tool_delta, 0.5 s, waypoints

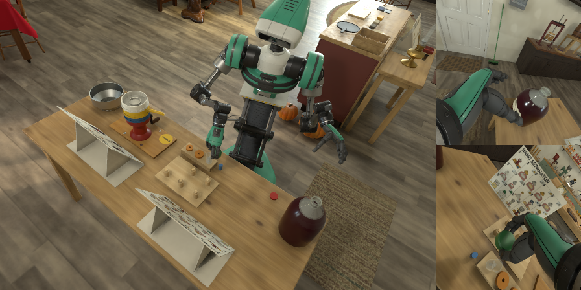R 83 1000 846, 0 100 0, -24 0 -97, 46, tips 15 15 124, 24 75 125, 6 76 125, -10 42 56, -22 42 51. L 554 842 732, -38 59 -71, -88 0 47, 96, tips 15 12 123, 21 -106 124, 4 -106 125, -13 -107 122, -28 -104 102. Base. Camera 1182, 7 74 67, 100 -9 0

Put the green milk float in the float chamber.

R376551353500500524485t501511499i499494499m500494498r500500500l501499501 L500500500 B500500500
